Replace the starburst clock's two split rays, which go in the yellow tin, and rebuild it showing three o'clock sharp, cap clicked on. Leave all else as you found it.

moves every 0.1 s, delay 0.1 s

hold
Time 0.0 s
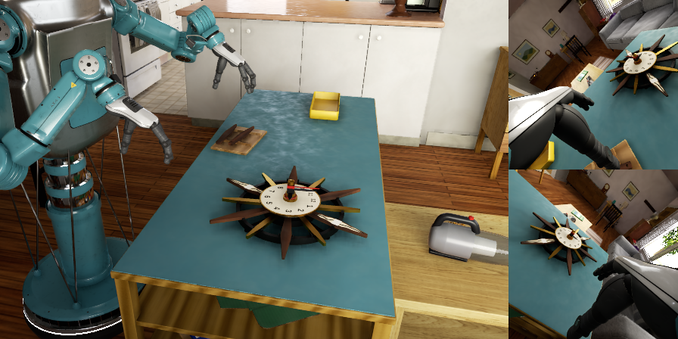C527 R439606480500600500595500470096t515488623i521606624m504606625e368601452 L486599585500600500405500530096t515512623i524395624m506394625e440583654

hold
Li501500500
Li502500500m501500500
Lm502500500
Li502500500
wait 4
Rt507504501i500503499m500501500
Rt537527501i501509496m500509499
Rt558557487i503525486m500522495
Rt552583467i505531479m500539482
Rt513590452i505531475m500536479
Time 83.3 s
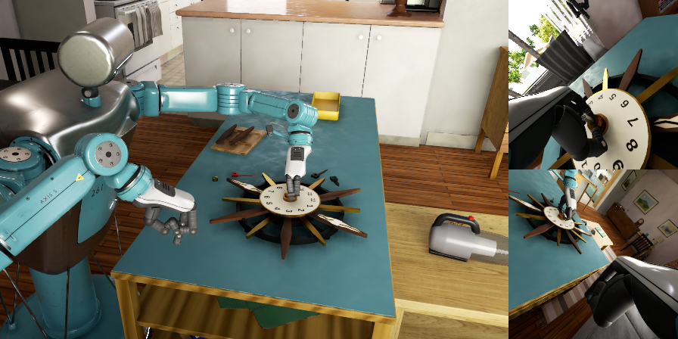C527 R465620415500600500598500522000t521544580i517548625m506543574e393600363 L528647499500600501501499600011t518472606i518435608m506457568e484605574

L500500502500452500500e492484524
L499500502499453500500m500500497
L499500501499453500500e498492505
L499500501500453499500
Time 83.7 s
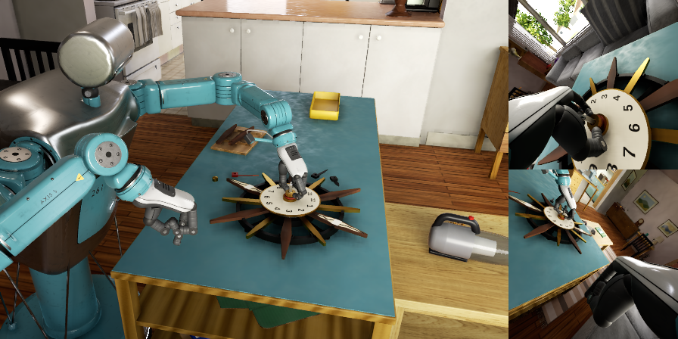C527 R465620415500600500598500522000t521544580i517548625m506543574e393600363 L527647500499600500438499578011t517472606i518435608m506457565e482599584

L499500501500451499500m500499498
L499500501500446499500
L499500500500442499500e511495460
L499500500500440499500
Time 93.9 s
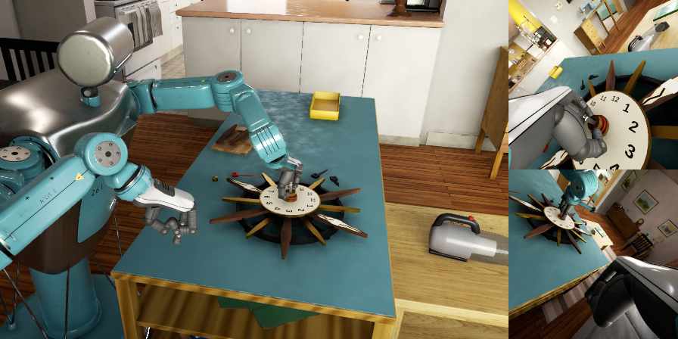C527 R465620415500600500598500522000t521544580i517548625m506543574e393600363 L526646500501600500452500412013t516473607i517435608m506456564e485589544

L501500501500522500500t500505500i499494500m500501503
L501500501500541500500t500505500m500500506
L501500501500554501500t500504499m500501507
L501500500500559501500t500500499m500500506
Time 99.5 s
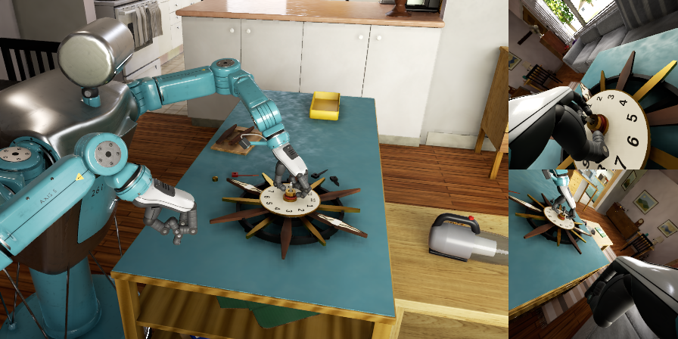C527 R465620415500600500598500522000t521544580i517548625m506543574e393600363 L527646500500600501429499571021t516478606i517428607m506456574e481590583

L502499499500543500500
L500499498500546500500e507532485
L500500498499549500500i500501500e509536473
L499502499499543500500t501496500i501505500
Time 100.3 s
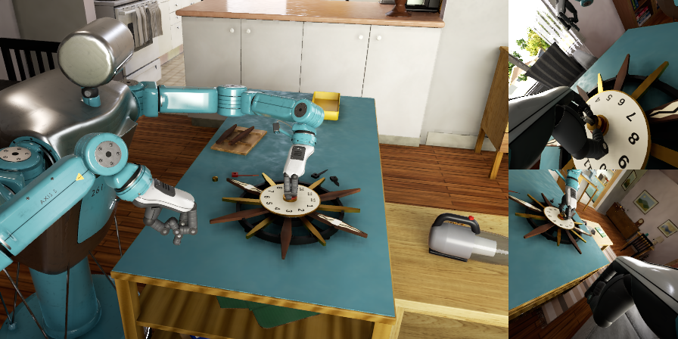C527 R465620415500600500598500522000t521544580i517548625m506543574e393600363 L527646499499600500527500596014t517474606i518433607m506456574e485604569

Lt500498500i500499500
Lt500501500i500501500
L500500501t500499499i500503499
Lt500497498i501506498m500500497
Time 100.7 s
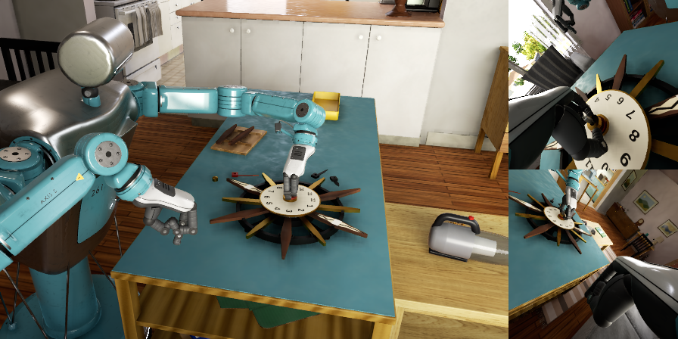C527 R465620415500600500598500522000t521544580i517548625m506543574e393600363 L527646499500600500530500596013t517473607i517434608m506456574e486604568

Lt500496498i501506497
L500500501500498500500m500500497
L500500501500490500500t500495499i501507498m500500497
L501500501500479500500m500500497
L501500502500466500500m500500497
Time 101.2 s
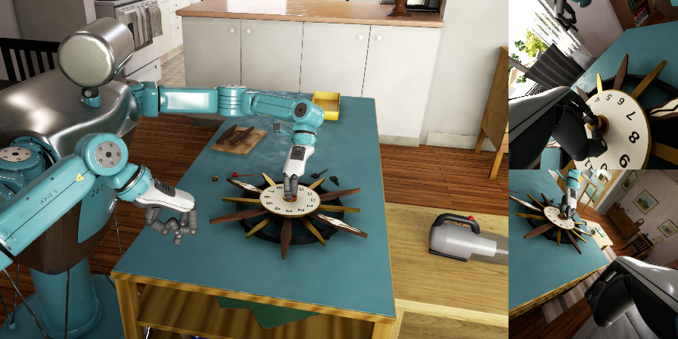C527 R465620415500600500598500522000t521544580i517548625m506543574e393600363 L527646499500600500524500597011t517472606i517435608m506456570e485604570

L501501502500455500500i501507497m500500497e491490534
L500501502500452500500m500500497
L500501502499453500500
L499500502499453500500m500500497
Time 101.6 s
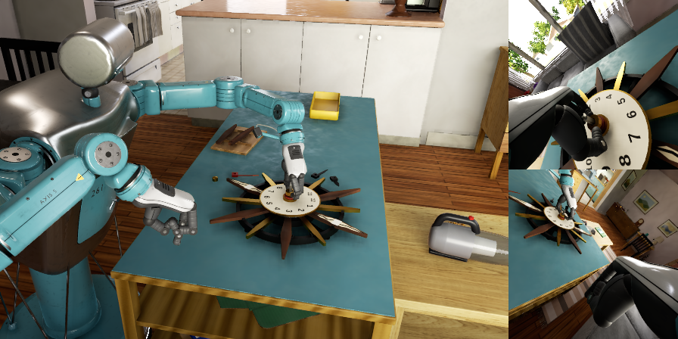C527 R465620415500600500598500522000t521544580i517548625m506543574e393600363 L528646499500600501467499594010t517471606i518436608m507456567e482601582

L499500502499453500500
L499500501500452499500
L499500501500448499500m500499498
L499500501500444500500
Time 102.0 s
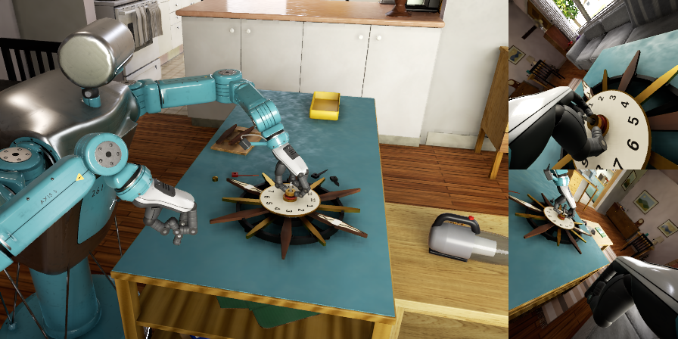C527 R465620415500600500598500522000t521544580i517548625m506543574e393600363 L527646500499600500415499553010t517471606i517435608m507456564e482597582

L499500501500441500500
L499500501500440499500e509499450
L499500500500440499500e506496446
L499500500500441500500t500497498e501484444
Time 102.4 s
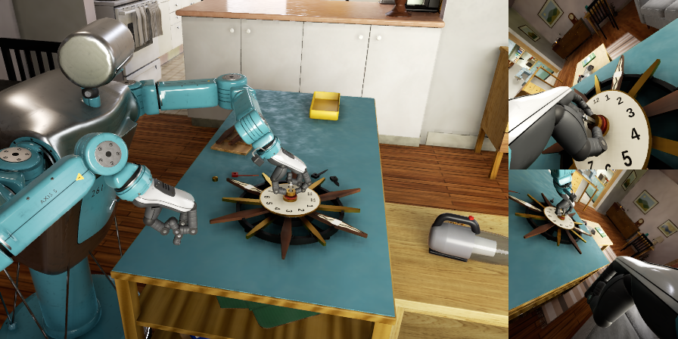C527 R465620415500600500598500522000t521544580i517548625m506543574e393600363 L527646500499600500404499472011t517471606i518436608m507455562e486597565

L499500500501451500500t500498499i500503499e497478453
L500499500501465499500t500501500i500499500e495481466
L500499501500479499500e497488478
L500500501500489500500t500502500i500498500
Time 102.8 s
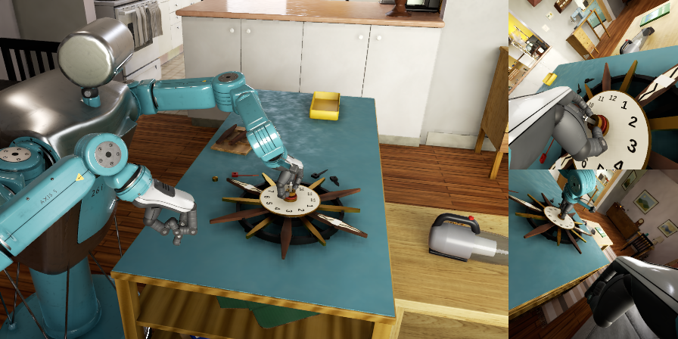C527 R465620415500600500598500522000t521544580i517548625m506543574e393600363 L526646500500600500445500416011t518472607i517435608m507455562e485590546

L501500501500501500500t500502500i500498500
L501501500500513500500t499504500i499496500e500493511
L501500501499530500500t499506501i499494500m500501505
L501500501500547501500t499506500m500501506
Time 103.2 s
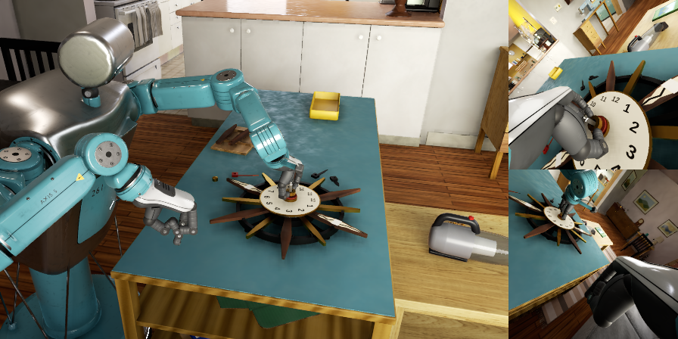C527 R465620415500600500598500522000t521544580i517548625m506543574e393600363 L526646500500600500446500416016t517475607i517433608m507455562e485587545

L501500501500557501500t500502499
L501500500500560501500t500499499m500500506
L501500499499560500500m500500506
L501500499499559500500e490505550
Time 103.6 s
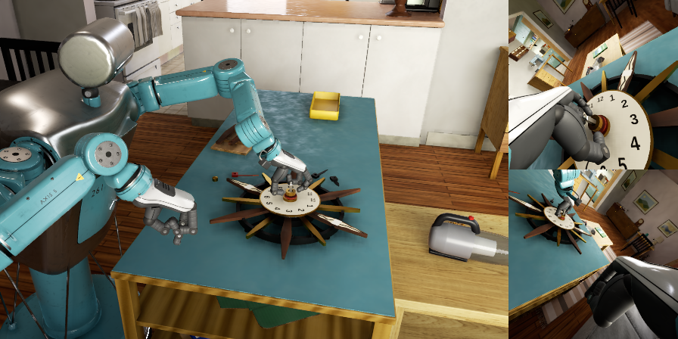C527 R465620415500600500598500522000t521544580i517548625m506543574e393600363 L527646500499600501403500476022t517479606i517428608m507456569e485585565

L501500499499555501500m500500503
L501499499499550501500
L502500499499547500500
L502500499499544500500
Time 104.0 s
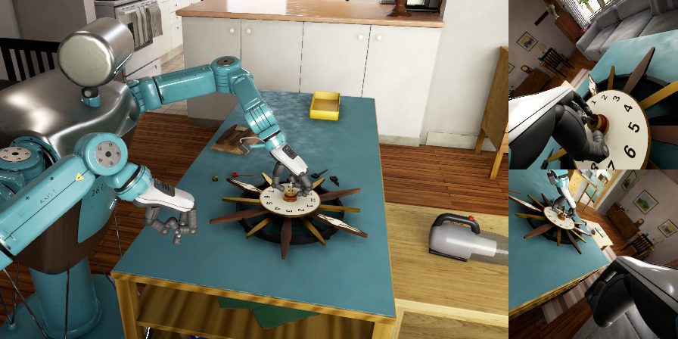C527 R465620415500600500598500522000t521544580i517548625m506543574e393600363 L527646500499600501416499554021t517478606i517428608m507456574e482588581

L501500499500542500500
L501500499500542500500
L501500498500546500500e508535482
L500500498500548500500t500499500i500502500e510540471
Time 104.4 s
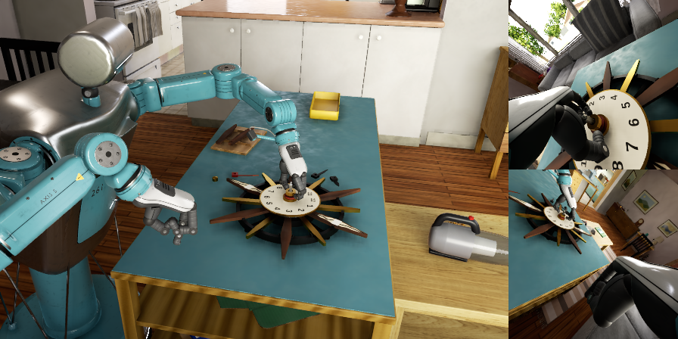C527 R465620415500600500598500522000t521544580i517548625m506543574e393600363 L528646500500600501463499593021t517478606i517428608m507456574e482595582

L499502500500541500500t501495500i501505500
L499500499500531500500i501505500
L499499499500520500500i501505500
L500500500500511500500t500498500i500505500
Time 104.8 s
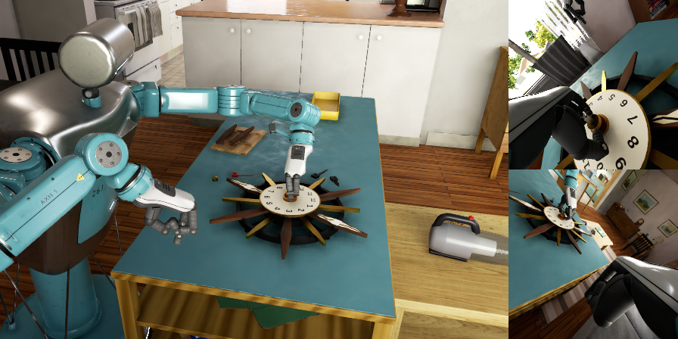C527 R465620415500600500598500522000t521544580i517548625m506543574e393600363 L527646499500600500520500598015t517475606i517432608m507456574e485605571

Lt499503500i500505500
Lt499502500i500502499
Lt500499499i501503498m500500498
Lt500496499i501505497m500500497
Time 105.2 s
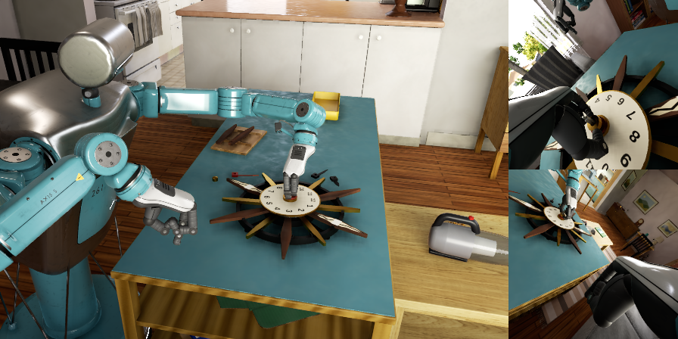C527 R465620415500600500598500522000t521544580i517548625m506543574e393600363 L527646499500600500530500596015t517475606i517435609m507456574e486605568

Lt500496498m500500497
L500500501500497500500t500495499i501507498m500500497
L500500501500490500500m500500497
L500500501500478499500t501496499m500500497
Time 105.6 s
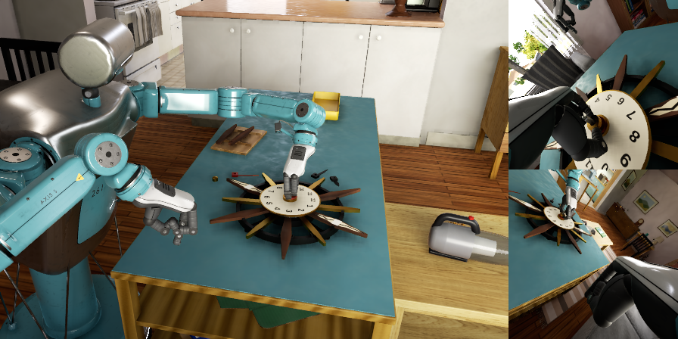C527 R465620415500600500598500522000t521544580i517548625m506543574e393600363 L527646499500600500528500596012t517473606i518435608m507456571e486605568

L501500502501464499500i501507497m500500497
L500500502500455500500m500500497e490491534
L500500502499452500500m500500497
L499500502499452500500
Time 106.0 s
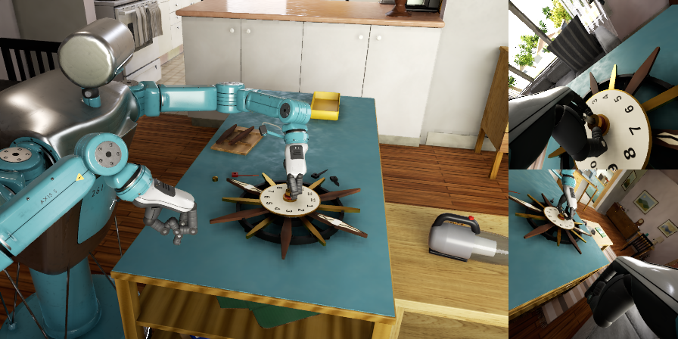C527 R465620415500600500598500522000t521544580i517548625m506543574e393600363 L528646499500600501482499598011t517472606i518436608m507456567e483604579

L499500501499453500500m500500497
L499500501499452499500
L499500501500450499500
L499500501500446499500m500499499
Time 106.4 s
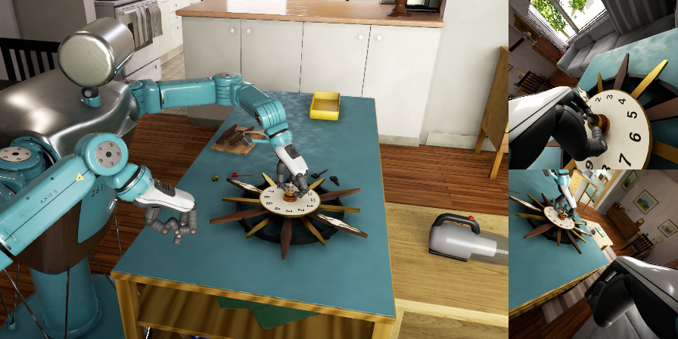C527 R465620415500600500598500522000t521544580i517548625m506543574e393600363 L527646500499600501424499565011t518472606i518436608m507456564e482599583

L499500500500443499500
L499500500500441499500
L499500499500440499500e509500448
L499500499500440500500e506489443
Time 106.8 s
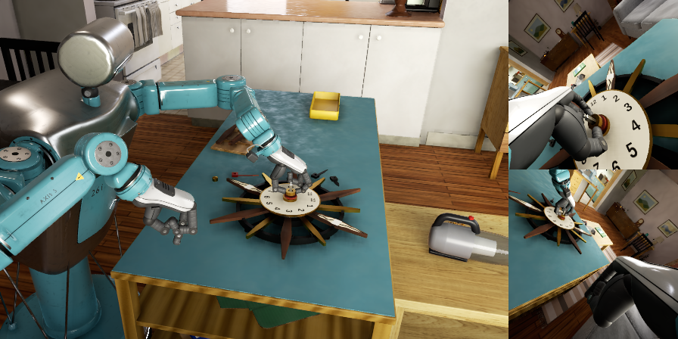C527 R465620415500600500598500522000t521544580i517548625m506543574e393600363 L527646500499600500401499489011t518472606i518436608m507455563e486599570

L499500499501441500500i501505498e500476445
L500500500501453500500t500499499i500502499e497475454
L501499500501468499500t500501500i500499500e495481468
L501500500500481500500t500502500i500499500e496488481
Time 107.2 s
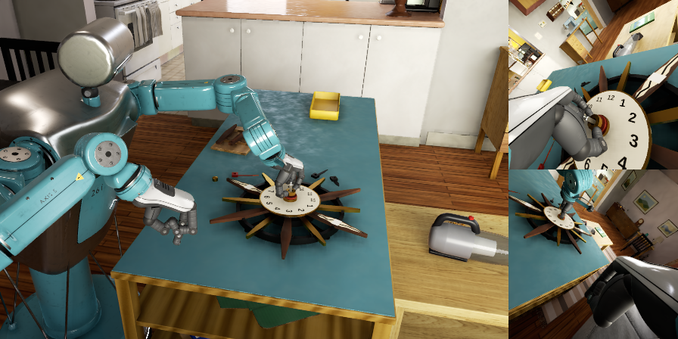C527 R465620415500600500598500522000t521544580i517548625m506543574e393600363 L526646500500600500438500421011t517472606i518436608m507455563e486592548

L501500501500491500500t500502500i500498500
L501500501500503500500t500502500i500497500
L501500500500515501500t500505501i499494500m500500501
L501500501500533501500t499506501m500501505e501489529
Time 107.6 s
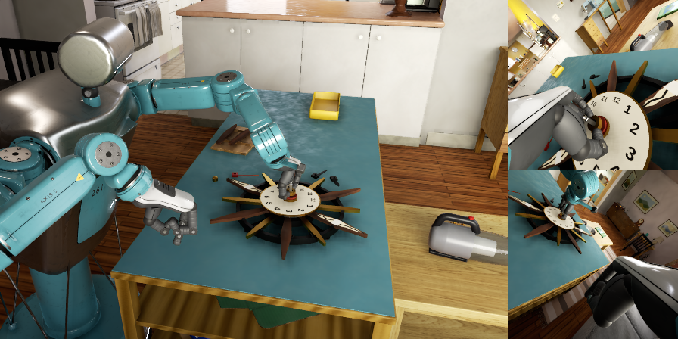C527 R465620415500600500598500522000t521544580i517548625m506543574e393600363 L526646500501600500451500413015t517475607i517434608m507455563e485589544

L501500501500550501500t499505499m500502507
L500500501499558501500t500500499m500502508
L501500500499559501500m500500506
L501500499499560500500m500499504
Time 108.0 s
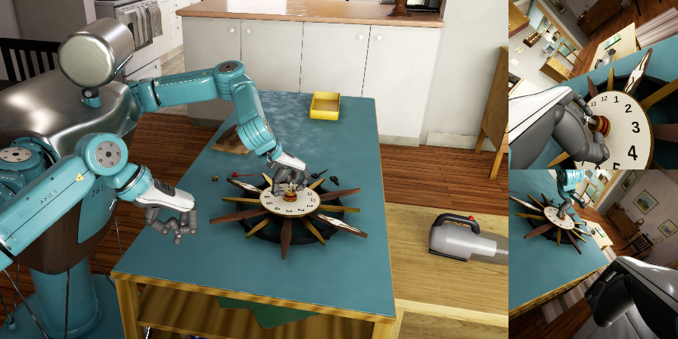C527 R465620415500600500598500522000t521544580i517548625m506543574e393600363 L527646500499600500409499460022t516480607i517429608m507457569e485586560

L501500499500559500500m500499503e490507547
L501500499500554500500
L501500499499549501500
L502501499499546501500
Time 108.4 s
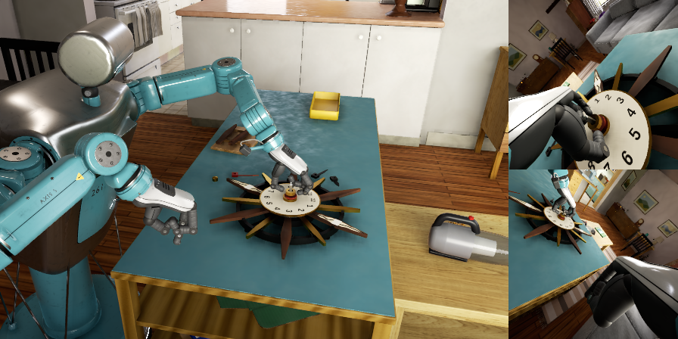C527 R465620415500600500598500522000t521544580i517548625m506543574e393600363 L527646500500600501409499541020t517478606i517429608m507457574e482588579

L502500499499544501500
L501500499499543500500
L501500499499544500500
L501500499500547500500e509532479
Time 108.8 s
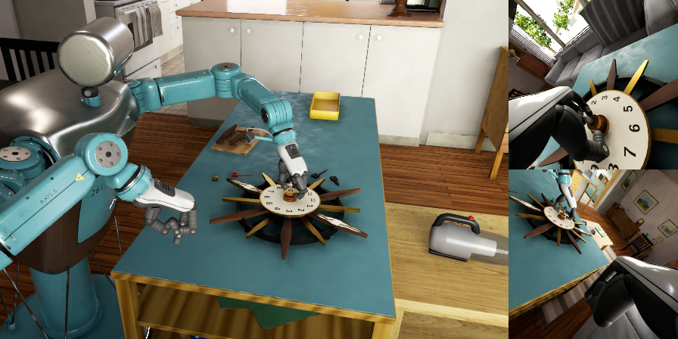C527 R465620415500600500598500522000t521544580i517548625m506543574e393600363 L527646500499600500452499588020t517478606i517429608m507456574e481594583

L500500498500548500500t500497500i500504500
L499502499500539500500t501495500i501505500
L499499499500527499500i501505500
L499500500500516500500t500497500i501505500
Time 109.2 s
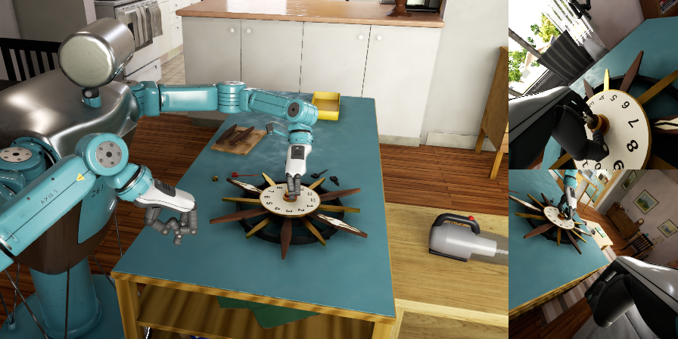C527 R465620415500600500598500522000t521544580i517548625m506543574e393600363 L528646499499600500514500599017t517476606i517432608m507456574e485603573

L500501500500509500500t500498500i501505500
Lt500498500i501505500
Lt500501500i500501500
Lt500500499i500502498m500500499
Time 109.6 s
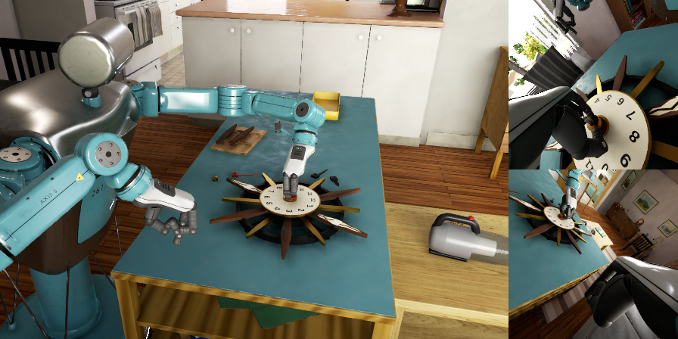C527 R465620415500600500598500522000t521544580i517548625m506543574e393600363 L527646499500600500530500595012t517473607i518436609m507456574e486604568

Lt500497498i500505497m500500497
Lt500496498i501506497
L501500501500495500500t500494498i501508497m500500497
L501500501500487500500m500500497
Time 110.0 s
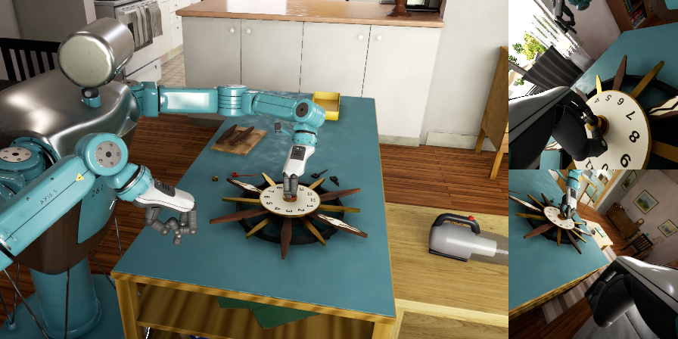C527 R465620415500600500598500522000t521544580i517548625m506543574e393600363 L527646499500600500529500596011t518472606i518436608m507456572e486604568

L501500501501474500500t500494498i501510496m500500497
L501500502501460500500i502510496m500500497
L501500502500452499500m500500497
L500500503499452499500m500500497
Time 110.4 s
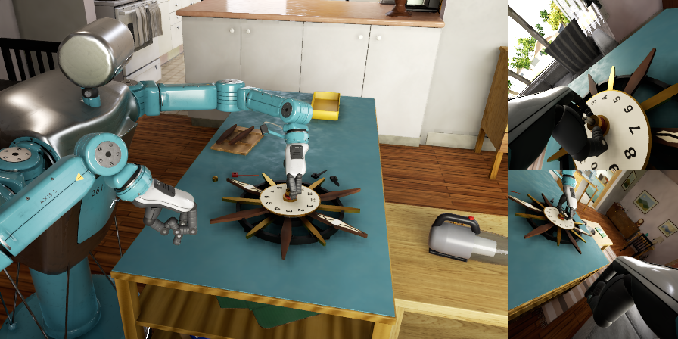C527 R465620415500600500598500522000t521544580i517548625m506543574e393600363 L527646499500600501486499599010t518472606i518436608m507456568e484603577

L500500502499453500500
L500501502499453500500m500500497
L499500502499452500500
L499500502500451500500
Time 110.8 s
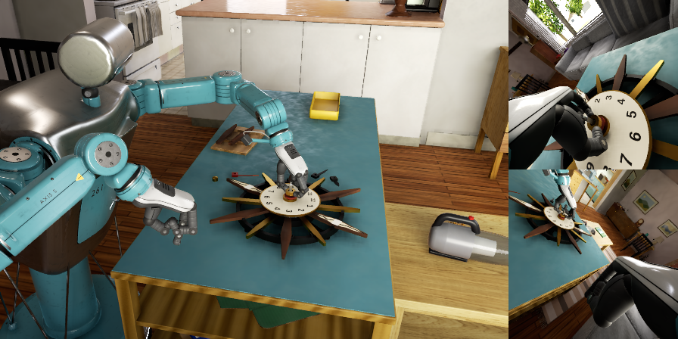C527 R465620415500600500598500522000t521544580i517548625m506543574e393600363 L527646500500600500426499568010t518471606i518436608m507456565e482598584

L499500502500447500500m500499498
L499500501500442499500e511494462
L499500501500440499500
L499500501500440499500
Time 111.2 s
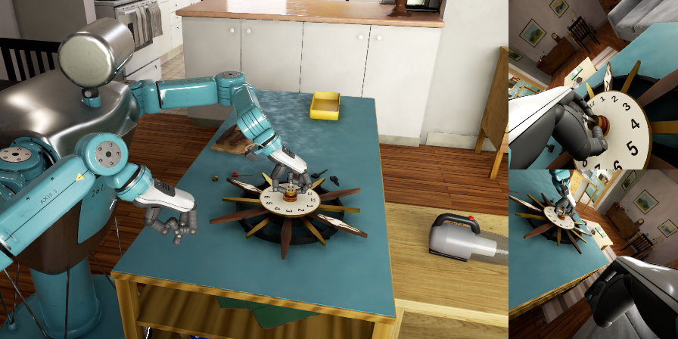C527 R465620415500600500598500522000t521544580i517548625m506543574e393600363 L527646500500600500400500495011t518472607i518436608m507455562e485596573

L499500500500440500500e503491447
L499499500500444500500e499478446
L499498500501457500500e495476459
L499497501500471500500e495481472
